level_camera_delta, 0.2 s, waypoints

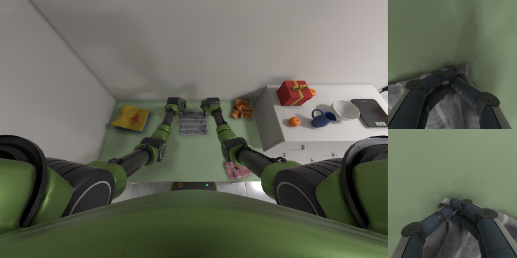R 91 884 561, 0 100 0, 38 0 -93, 0, tips 0 -7 145, 12 4 147, -12 4 146. L -94 882 563, 0 100 0, 38 0 93, 0, tips 0 3 146, 12 -5 147, -12 -1 146. Base. Head 0 64. Camera 1683, 0 90 43, 100 0 0

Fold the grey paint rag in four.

R500488499t500520490i500483492m500486493 L500488498t500480489i500516493m500513493 B500500500
